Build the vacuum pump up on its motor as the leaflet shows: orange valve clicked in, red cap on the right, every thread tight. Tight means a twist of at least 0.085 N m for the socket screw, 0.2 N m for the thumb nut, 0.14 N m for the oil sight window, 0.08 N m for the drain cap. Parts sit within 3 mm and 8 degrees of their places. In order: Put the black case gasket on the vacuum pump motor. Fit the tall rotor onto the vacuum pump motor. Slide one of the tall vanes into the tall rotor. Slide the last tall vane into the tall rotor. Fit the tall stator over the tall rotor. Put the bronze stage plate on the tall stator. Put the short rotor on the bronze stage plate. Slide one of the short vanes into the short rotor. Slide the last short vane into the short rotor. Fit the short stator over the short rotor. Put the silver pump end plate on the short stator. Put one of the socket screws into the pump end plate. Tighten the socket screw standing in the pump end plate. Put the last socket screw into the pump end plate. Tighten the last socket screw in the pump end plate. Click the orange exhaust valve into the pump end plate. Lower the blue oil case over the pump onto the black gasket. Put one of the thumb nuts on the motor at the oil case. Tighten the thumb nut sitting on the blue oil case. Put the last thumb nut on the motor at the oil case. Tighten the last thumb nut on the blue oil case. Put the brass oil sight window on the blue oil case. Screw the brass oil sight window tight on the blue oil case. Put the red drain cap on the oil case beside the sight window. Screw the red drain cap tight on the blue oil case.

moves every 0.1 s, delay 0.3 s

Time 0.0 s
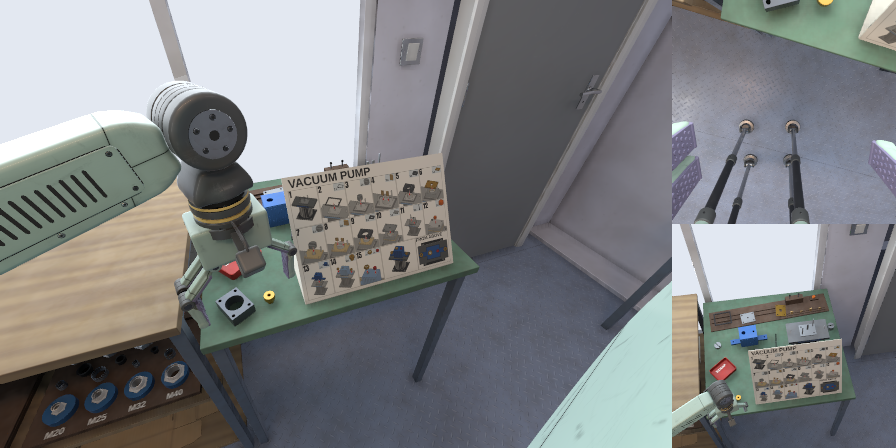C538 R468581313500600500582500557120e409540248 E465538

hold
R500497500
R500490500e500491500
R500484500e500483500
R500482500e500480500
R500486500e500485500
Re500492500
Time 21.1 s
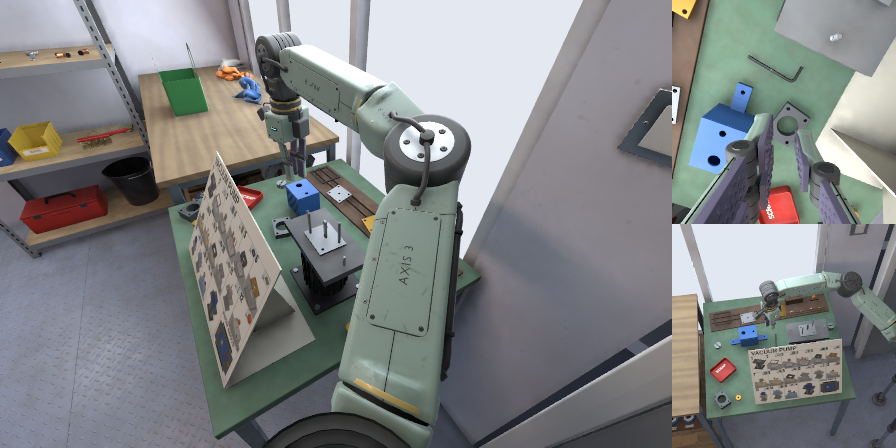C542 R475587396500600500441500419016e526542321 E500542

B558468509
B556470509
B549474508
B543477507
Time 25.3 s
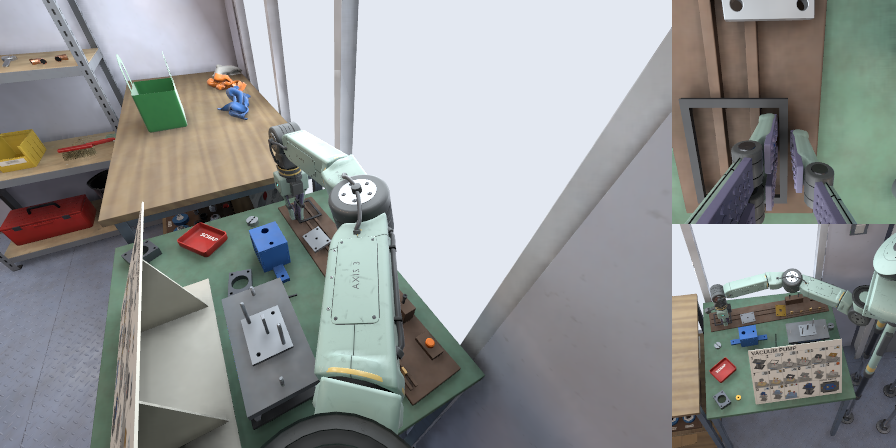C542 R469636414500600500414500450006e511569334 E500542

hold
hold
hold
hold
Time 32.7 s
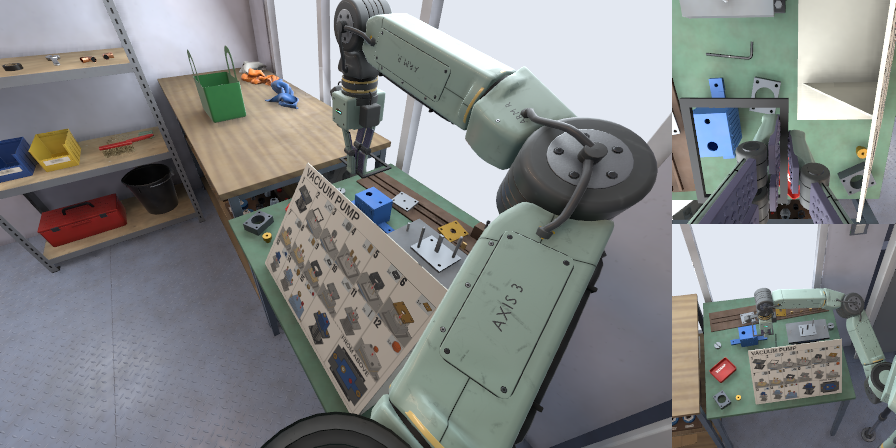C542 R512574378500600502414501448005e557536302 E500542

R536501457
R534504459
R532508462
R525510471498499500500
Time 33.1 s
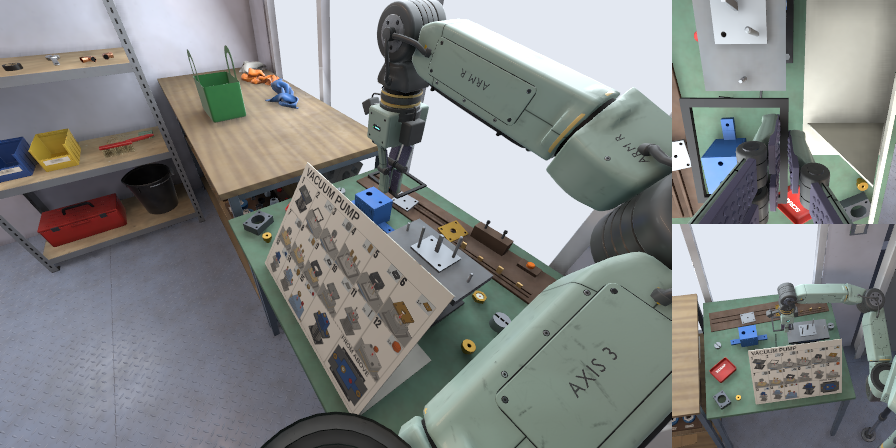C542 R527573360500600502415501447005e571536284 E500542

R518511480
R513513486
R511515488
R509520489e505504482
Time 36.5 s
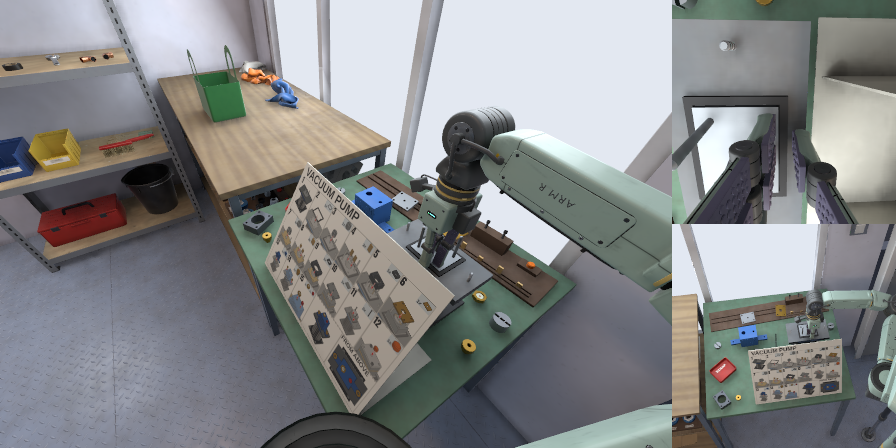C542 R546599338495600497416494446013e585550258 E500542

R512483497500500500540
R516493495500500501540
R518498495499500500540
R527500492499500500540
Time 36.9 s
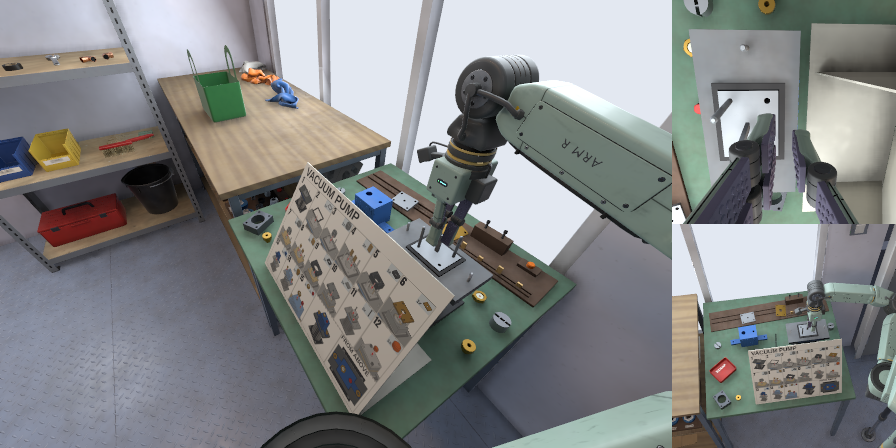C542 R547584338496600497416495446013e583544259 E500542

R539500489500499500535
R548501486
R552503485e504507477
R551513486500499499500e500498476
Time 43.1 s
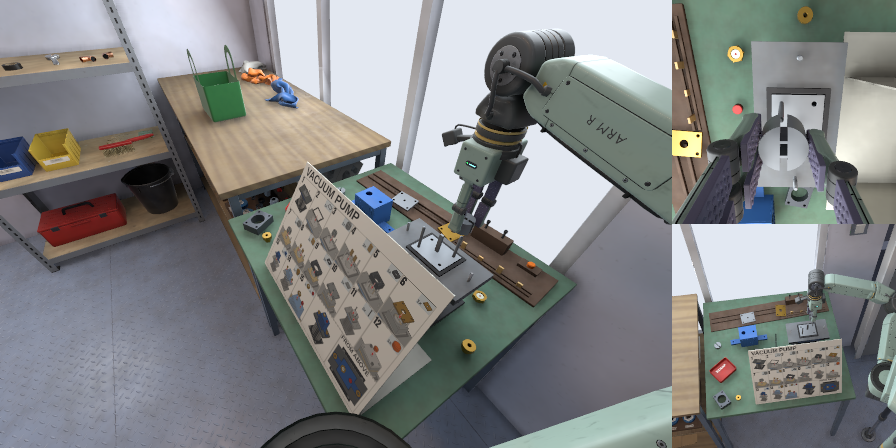C542 R556579344501600500416500446034e582540259 E500542

hold
R500500500
hold
R500500500
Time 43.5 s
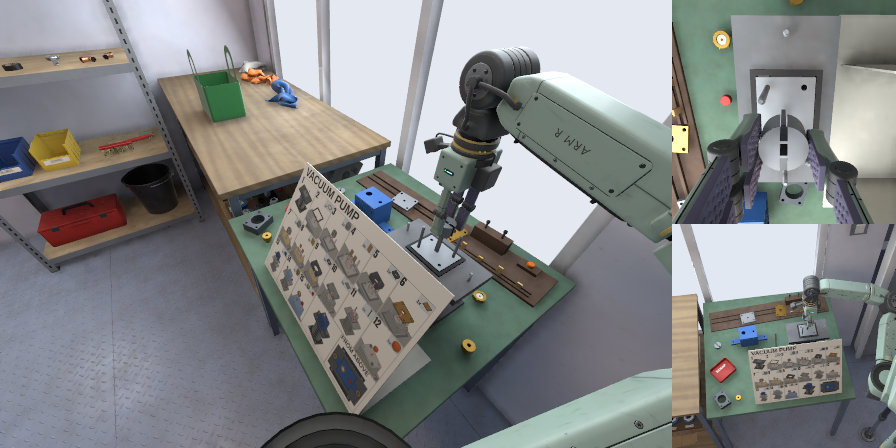C542 R552584346500600500416499447034e582544263 E500542

R500503500501500500500
R500506500
R500507500
R500505500
hold
R500501500
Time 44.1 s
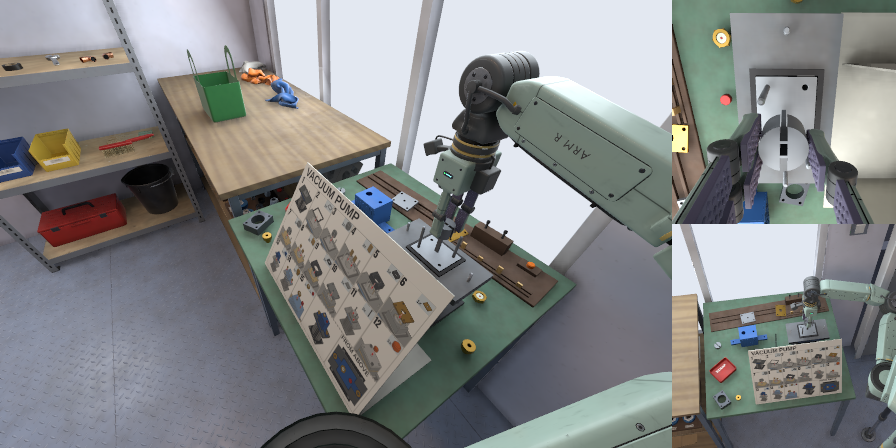C542 R552586346500600501416500446034e583545263 E500542

hold
hold
R500508500
R500517500
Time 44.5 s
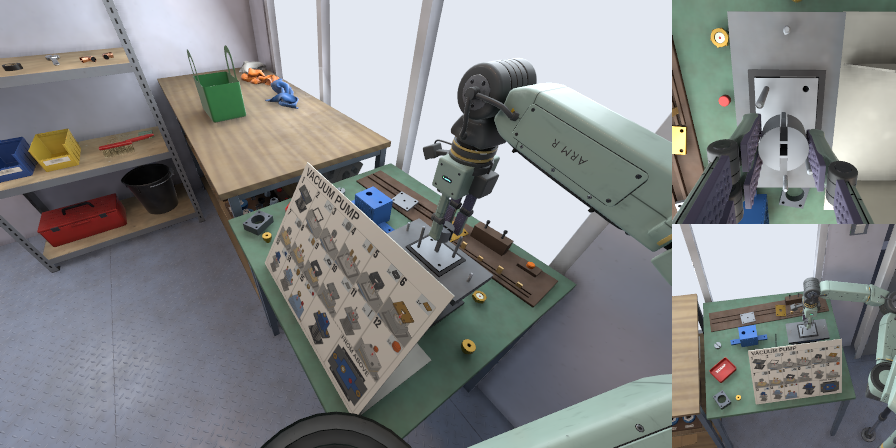C542 R552587346500600501416500446034e583546263 E500542

R500522500
R500521500
R500516500
R500512500
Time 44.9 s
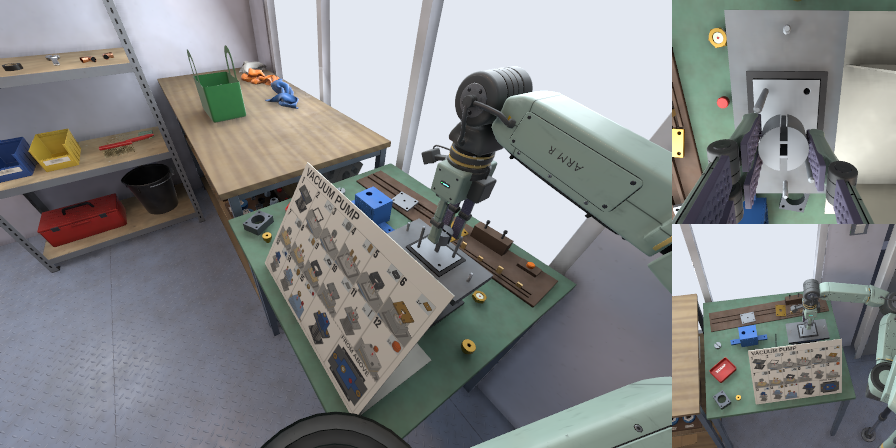C542 R552591346500600501416500446034e584547263 E500542

hold
hold
R500502500500500500513
hold
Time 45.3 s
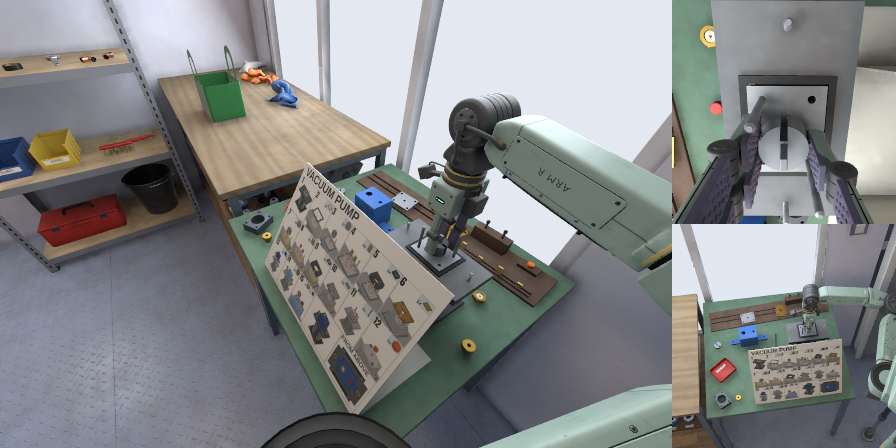C542 R552598346500600500416500446034e585551262 E500542

hold
hold
hold
hold
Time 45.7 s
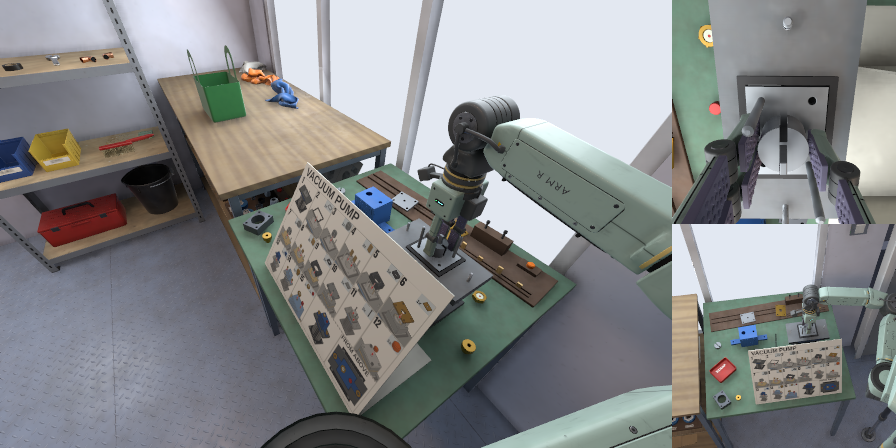C542 R552599346500600501416500446039e585551262 E500542

R500486500
R501472500
R503461501
R507461502
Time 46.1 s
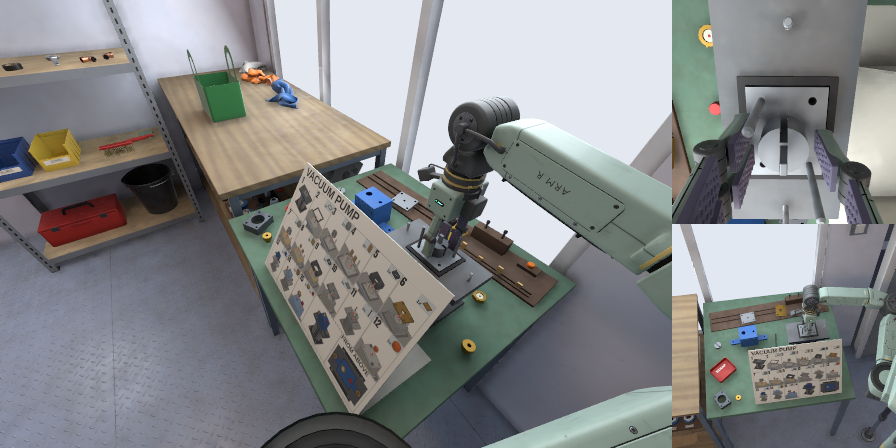C542 R552599346500600501416500446047e585551262 E500542

R519465505
R531470508500499500474
R537487510
R538504511500499499500
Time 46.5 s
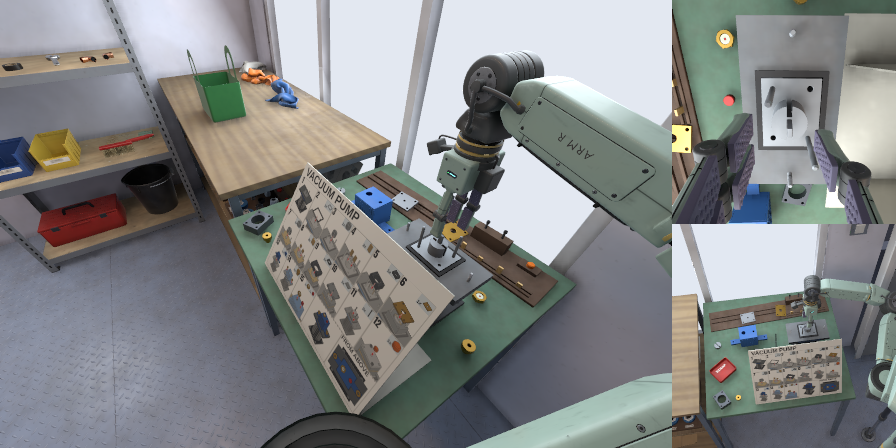C542 R554583347500600501416500446047e583545263 E500542

R536522511500499499500
R535533510500498500500
R536540509
R536541509500499499500
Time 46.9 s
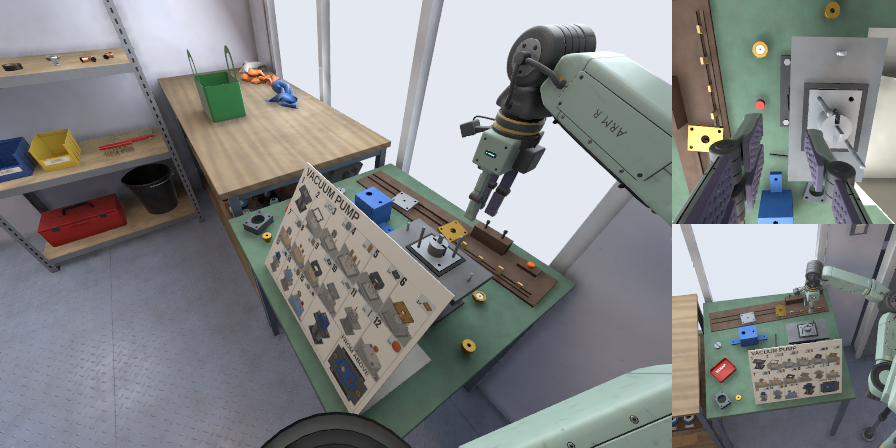C542 R569580351500600501416500445028e582544265 E500542

R535541510500498499500
R535541510
R536541510
R536542510501499499500
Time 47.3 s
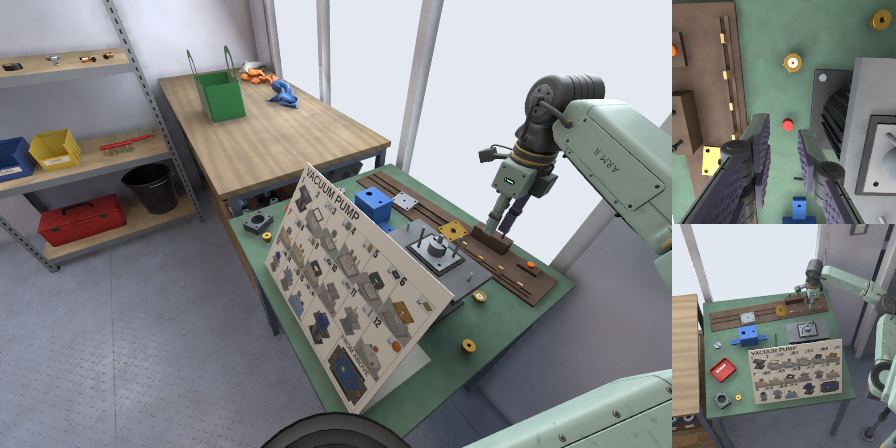C542 R584595355499600500417499444021e585552266 E500542

R532539509500498499500
R526536508
R516533505
R507529502
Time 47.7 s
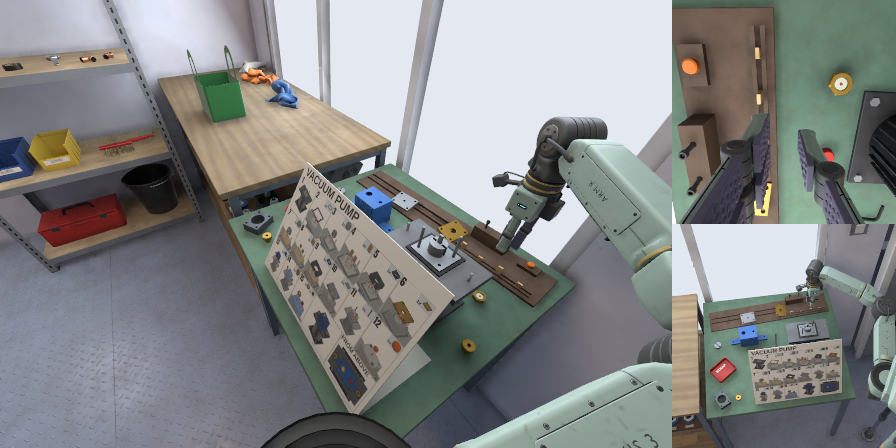C542 R599612359499600500419499442021e586561270 E500542

R501517501
hold
hold
hold
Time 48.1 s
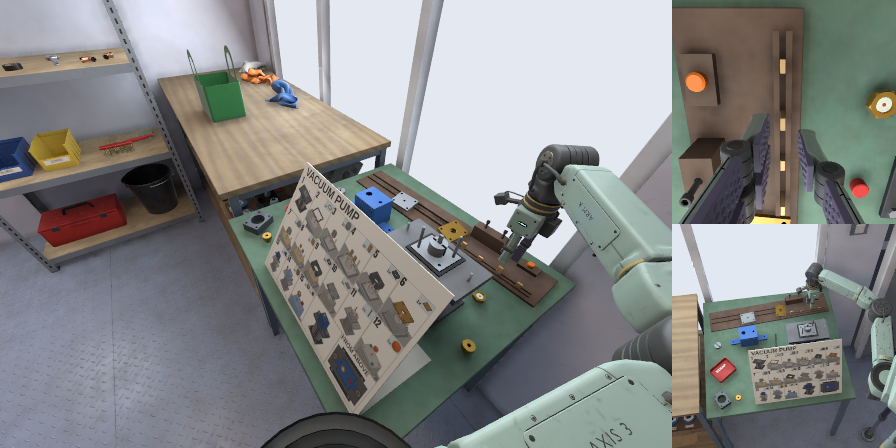C542 R605625361499600499419499441021e586568273 E500542

R501509500
R501517500
R500519499
R500515500
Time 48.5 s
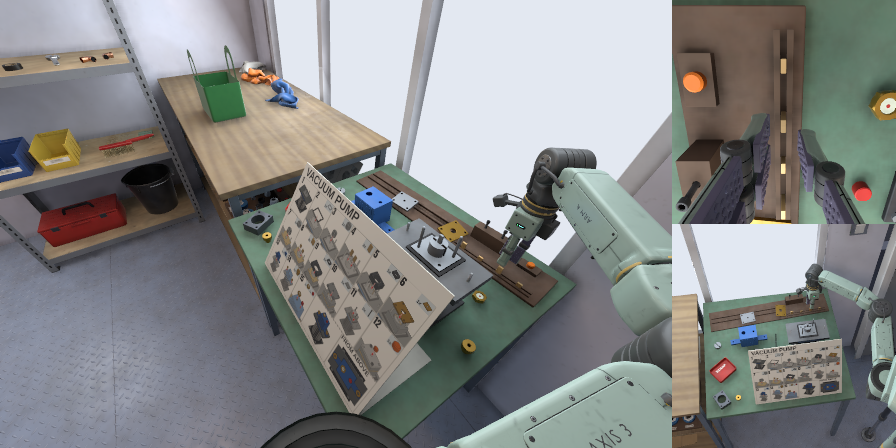C542 R605625361500600500419500441021e586569272 E500542

R500508500
hold
R500500500
R500500500501500500478
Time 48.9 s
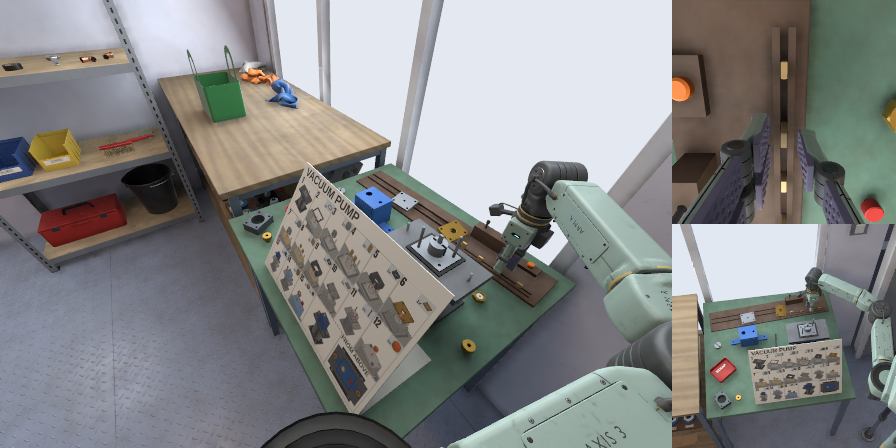C542 R605632361500600500419500441021e586572272 E500542

hold
hold
hold
hold
hold
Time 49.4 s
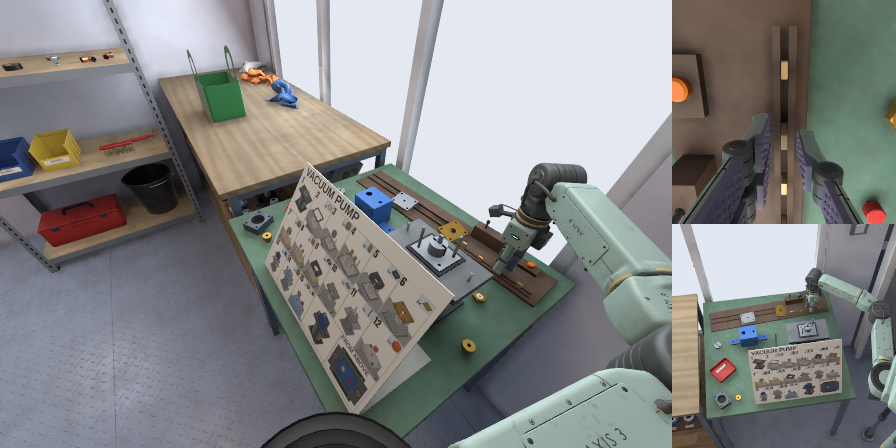C542 R605633361500600500419500441017e586573272 E500542

hold
hold
hold
hold
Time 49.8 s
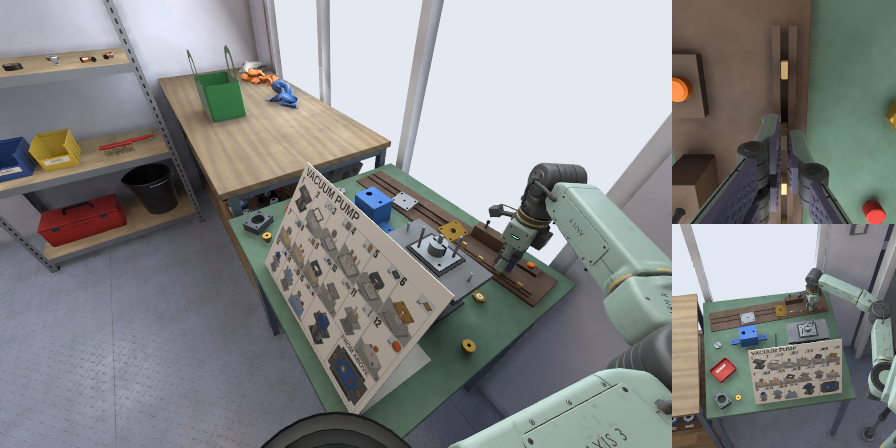C542 R605633361500600501419500441004e587573272 E500542

R499485500
R497470499
R488458497500501500500
R479456495
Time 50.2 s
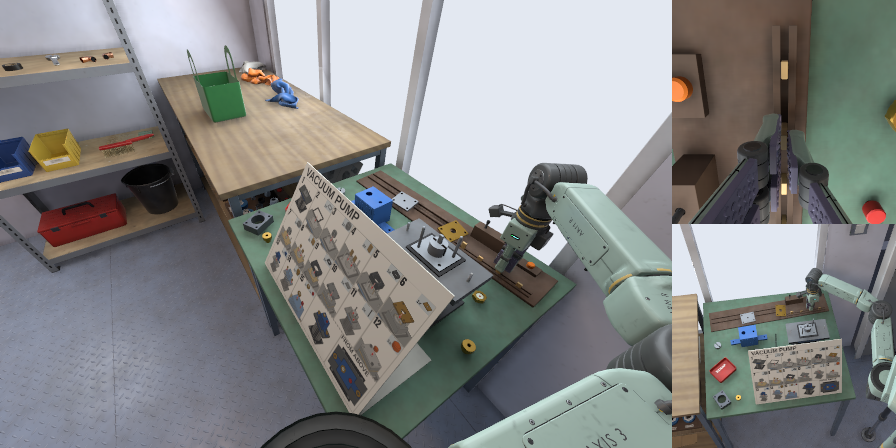C542 R605633361500600501419500441004e587573272 E500542

R471455494499501500500
R467454493
R465454493499501500500
R465454493
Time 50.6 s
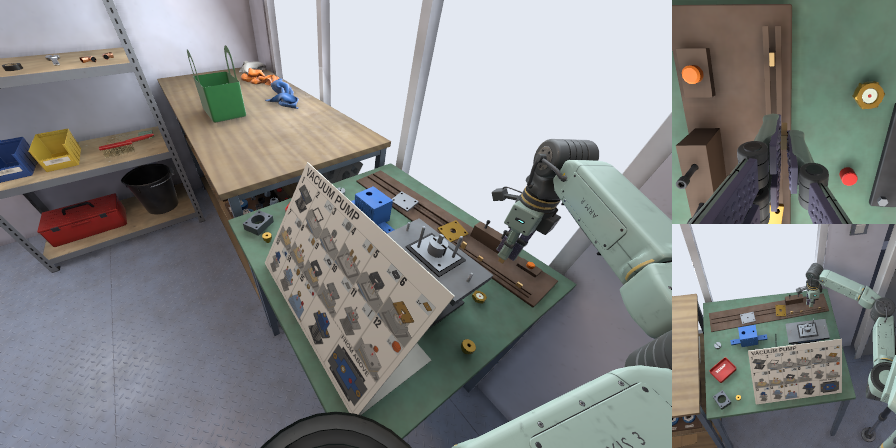C542 R600618360500600501419501442004e586565270 E500542

R465454493500501501500
R465454493500502501500
R465454493
R465455493499501501500
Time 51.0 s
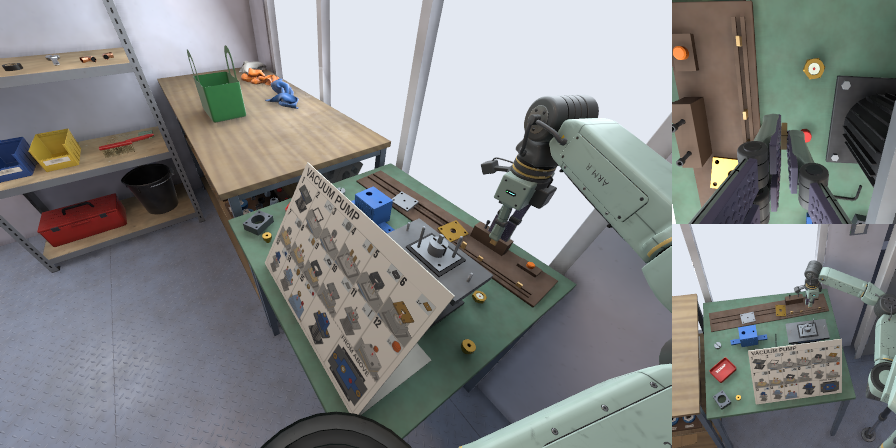C542 R586599357501600500418501443004e585554268 E500542

R464461493499501501500
R464472493
R461491492500501501500
R460508492500501500500
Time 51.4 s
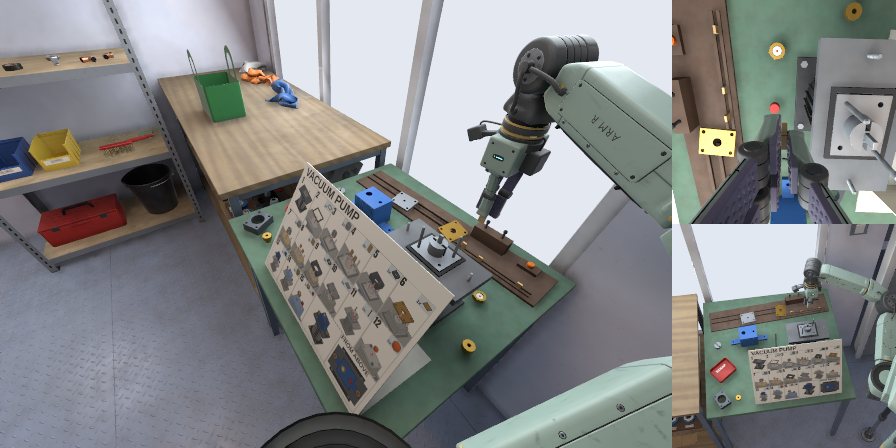C542 R572579354501600501417501445004e581544267 E500542

R468521493
R480526496
R490529498
R497526500500501501500
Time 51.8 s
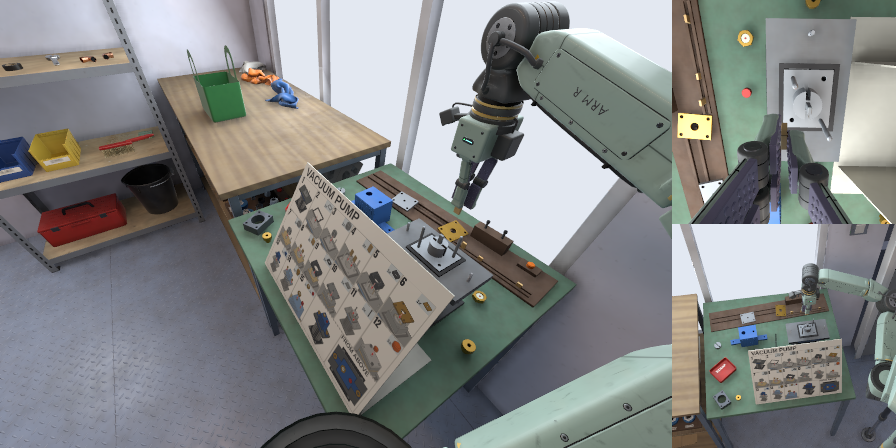C542 R556574350501600500416501446004e579540267 E500542

R500516500
R500505500
hold
hold
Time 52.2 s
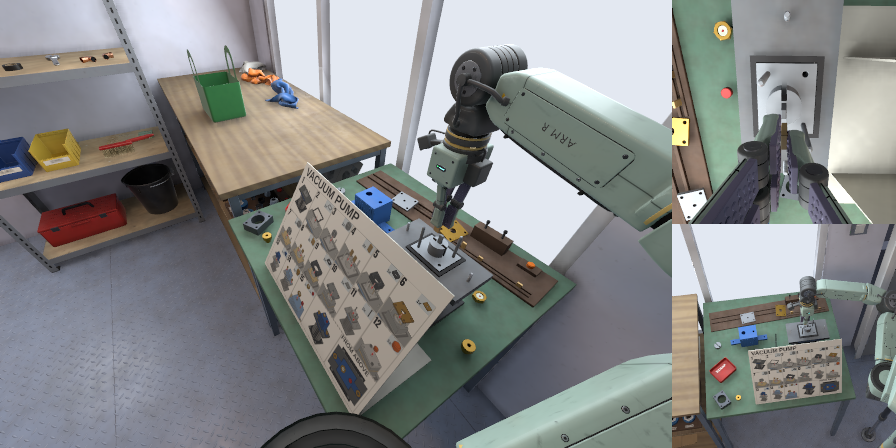C542 R550585349500600500416500446004e581544267 E500542

R500504501
R501508501
R501509500
R500506500
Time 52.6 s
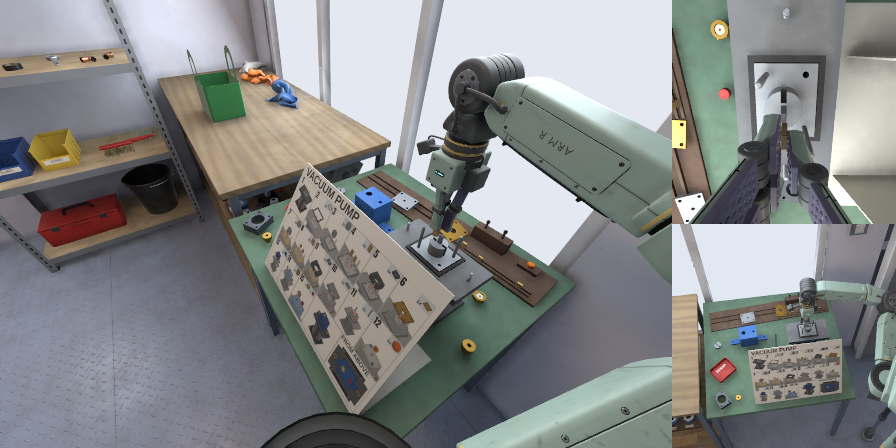C542 R550587349500600500415500447004e582544266 E500542

R500503500
hold
hold
hold
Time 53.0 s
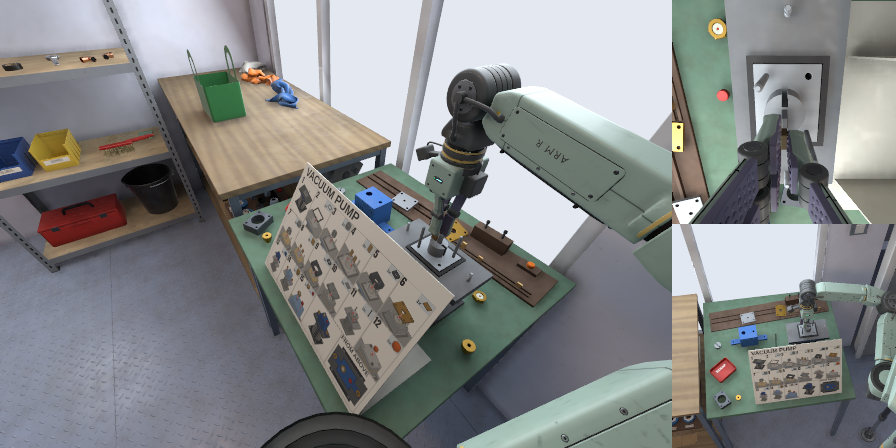C542 R550590349500600500415500447004e582546266 E500542

R500505500
R500510499
R500511499
R500508499
R500504499
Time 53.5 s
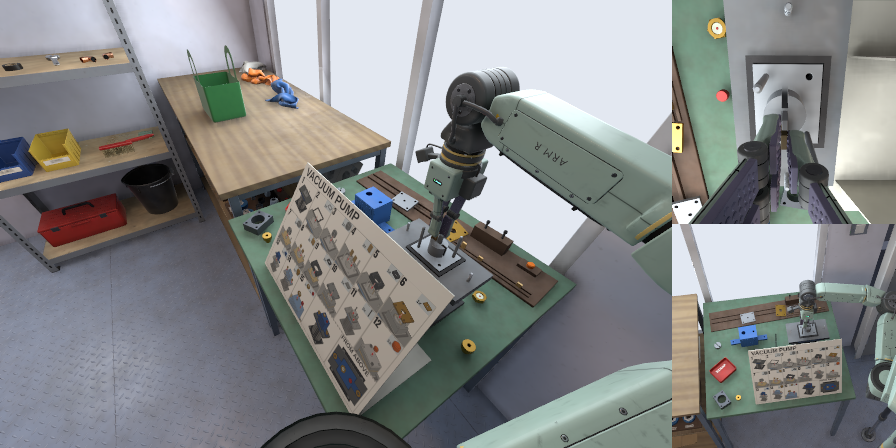C542 R550591349500600500415500447004e582546266 E500542

hold
hold
R500501500500499500510
R500501500500499500507
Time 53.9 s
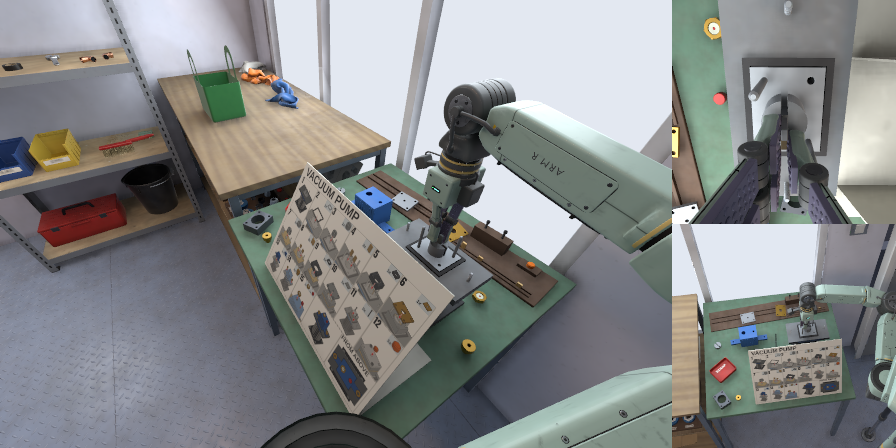C542 R551594349500600500415500447004e583548266 E500542

R500500500500500500500
hold
hold
hold
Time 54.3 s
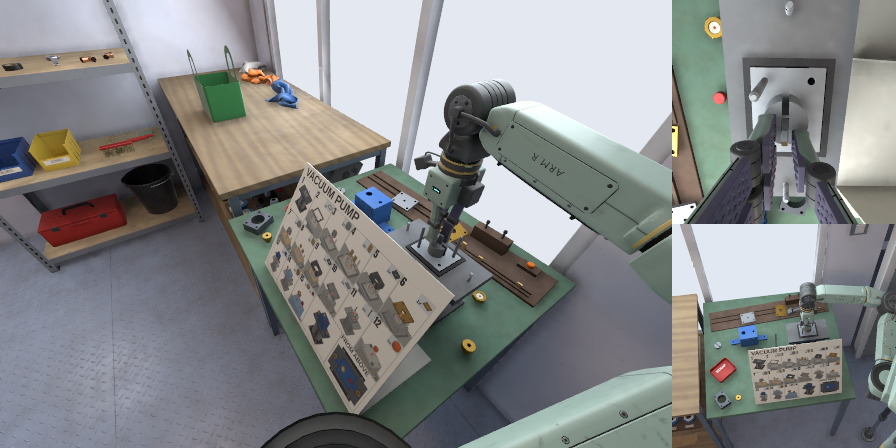C542 R551594349500600500416500446013e583548266 E500542

R500488500
R500476500
R499471500
R500475500
R500484500
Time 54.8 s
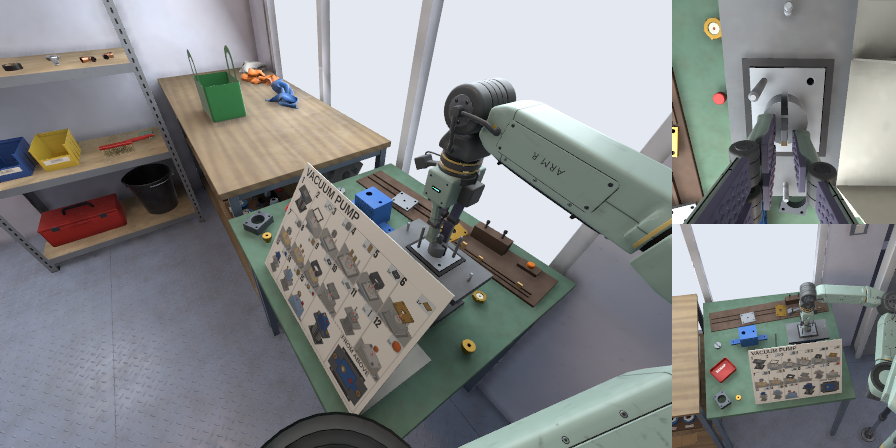C542 R551593349500600500416500446013e583547266 E500542

hold
hold
hold
hold
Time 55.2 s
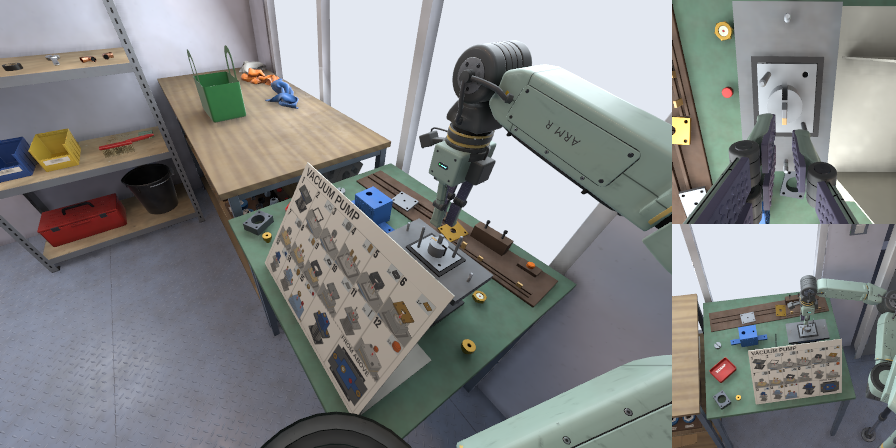C542 R551582349500600500416500446013e581543266 E500542

R505500504
R512500508500500500509
R523501515
R532504521500499500500
R536511528
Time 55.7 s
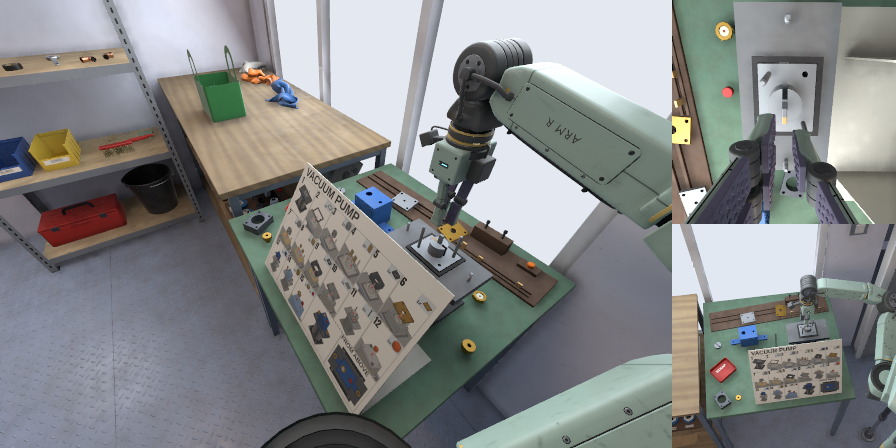C542 R551582349500600500416500446013e581543267 E500542

R534520531500498500500
R528530531
R523538530500498499500
R521542529
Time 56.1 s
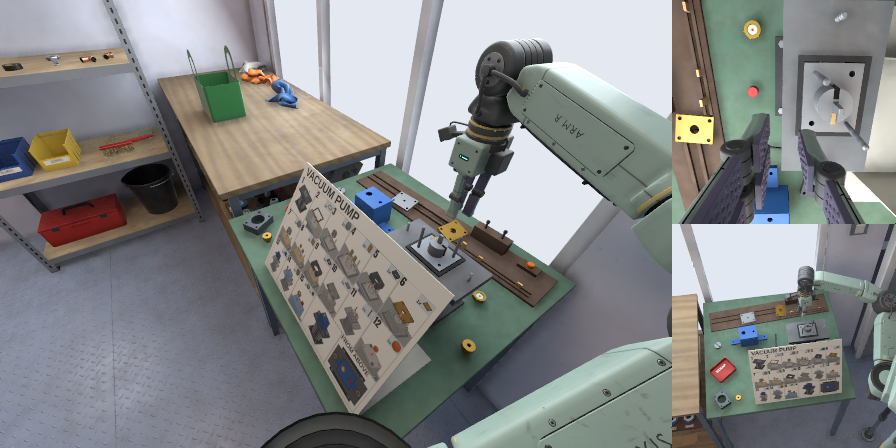C542 R563584358500600500416500446022e580545272 E500542

R522542527501498499500
R525540524
R528538522501498500500
R529537519
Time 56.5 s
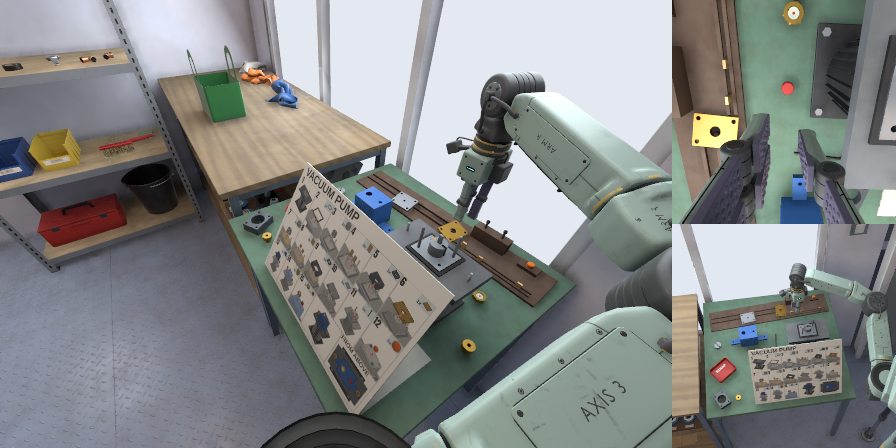C542 R573598370499600499418499443022e579553282 E500542

R526535515501499499500
R517531510
R508527505
R502516501
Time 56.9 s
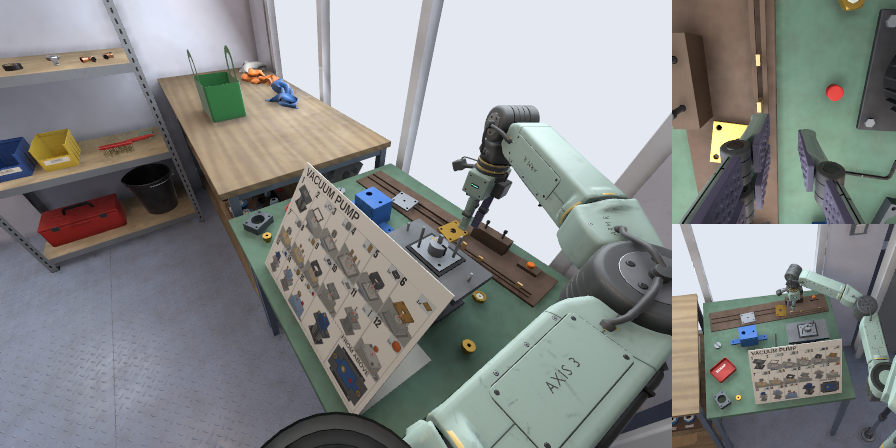C542 R584614379499600499419499441022e577562290 E500542

R500506500
hold
hold
R500509500
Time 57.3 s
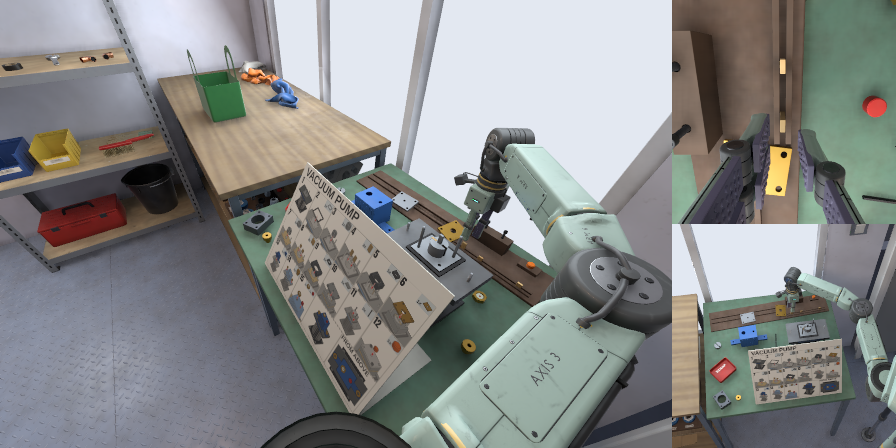C542 R589625382500600500419499441022e577568292 E500542

R501517500
R501520500
R500515500
R500509500
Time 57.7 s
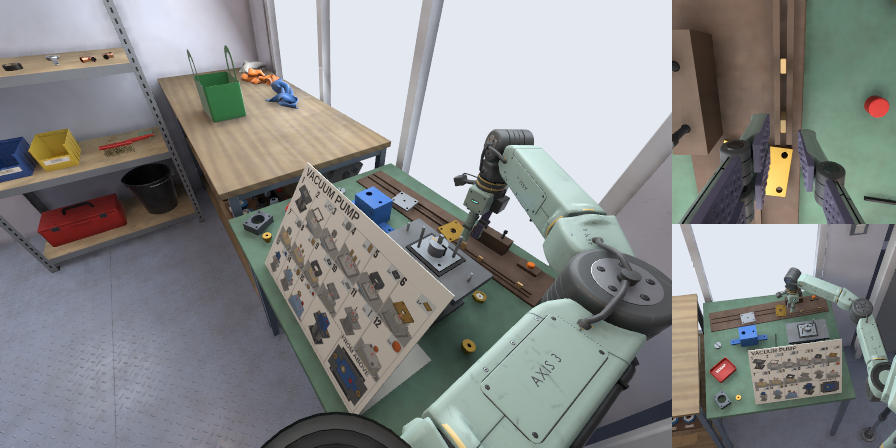C542 R589626382500600500419500441022e577568292 E500542

hold
hold
R500500500500500500478
hold
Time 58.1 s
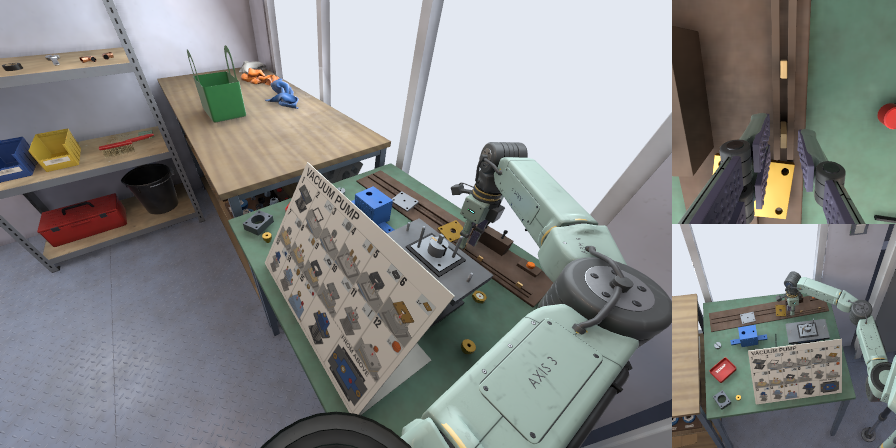C542 R589633382500600500419500441022e577571292 E500542

hold
hold
hold
hold
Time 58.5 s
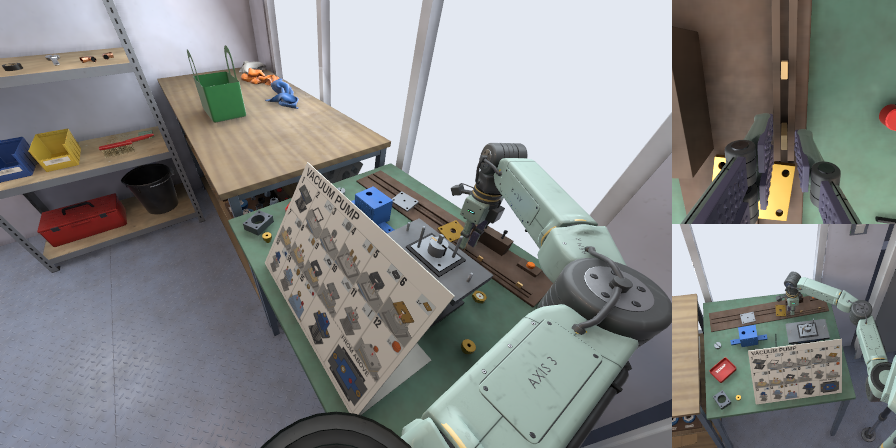C542 R589633382500600500419500441013e577571292 E500542

hold
hold
hold
hold
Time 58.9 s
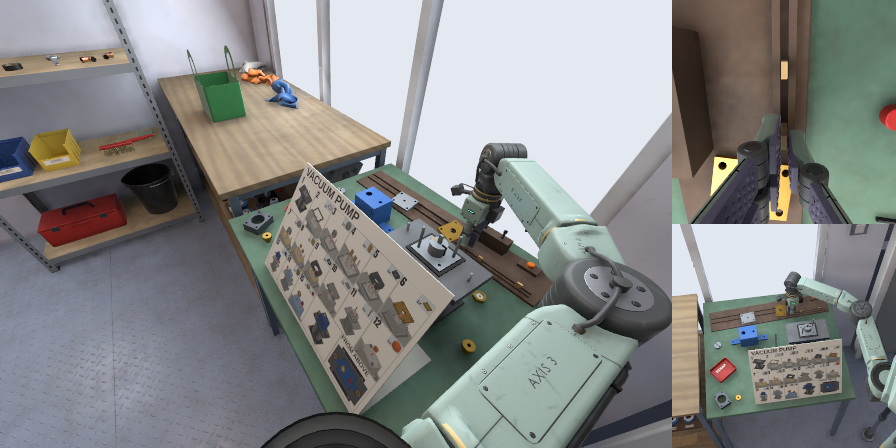C542 R589633382500600500419500441004e577571292 E500542

R500485499
R500472498500502500500
R501470495500509500500
R502477490500518500500
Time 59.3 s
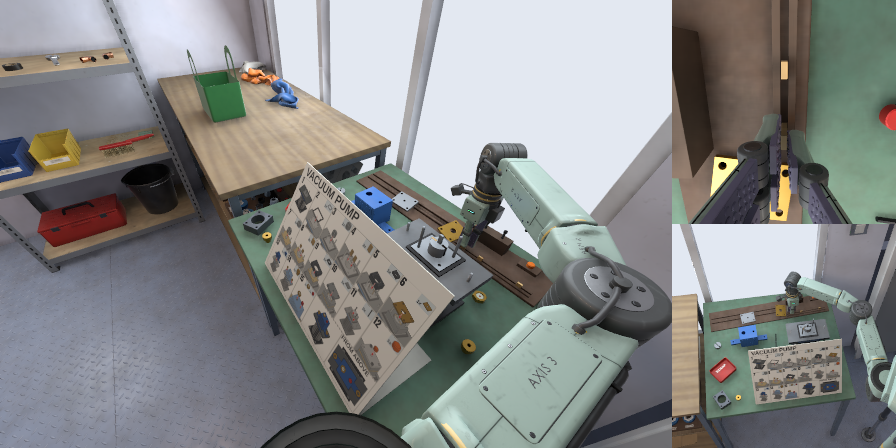C542 R589632382500600500419500441004e577571292 E500542

R504481484500527500500
R505481479500535501500
R505481476500539501500
R505481476499540500500
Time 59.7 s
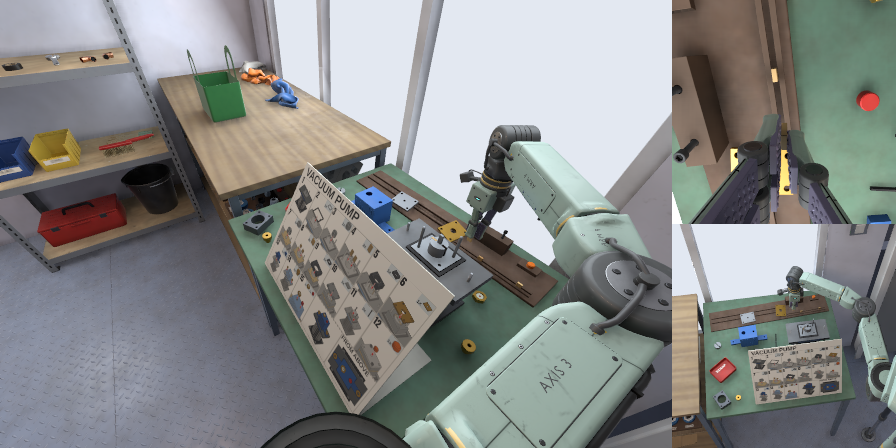C542 R590621379501600500410501456004e578566290 E500542

R505481476499540500500
R506480476500541501500
R506480475500541501500e506489477
R505480475499541500500
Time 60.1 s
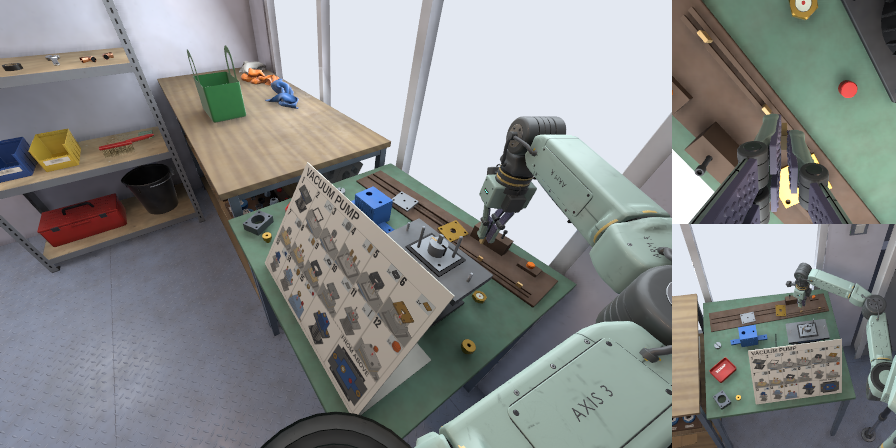C542 R592613369501600500401501510004e582561280 E500542

R505481476499541500500
R505480476500541500500
R506480476500541501500
R505481476500540501500
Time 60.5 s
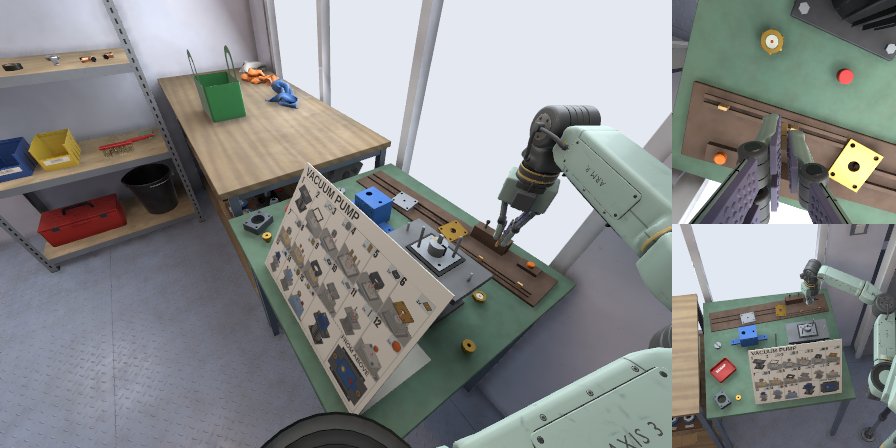C542 R594605359501600500423500564004e584555271 E500542

R505481476499540501500
R505481476499541500500
R506480476499541500500
R506481476500541500500e500495479
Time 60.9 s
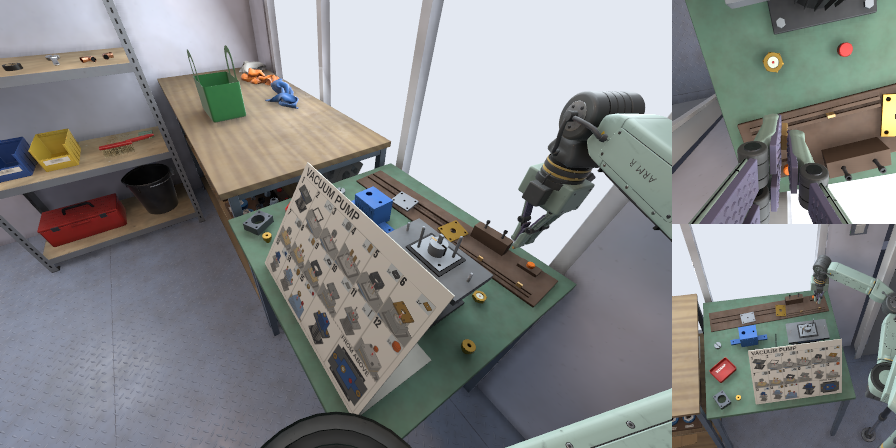C542 R596597349500600501472499596004e584548261 E500542

R506481476500540500500e501499480
R506481475500541500500e503503481
R505480476499541501500e499497481
R505481476499541501500e498496483
